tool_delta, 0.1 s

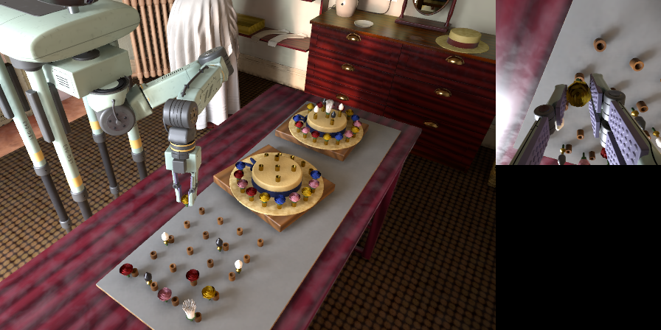R -167 721 751, -2 99 -17, 99 0 -14, 25. Base. Camera 1639, 1 63 78, 100 -1 0

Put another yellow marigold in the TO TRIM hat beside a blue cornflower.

R521540474500500499495 B500500500
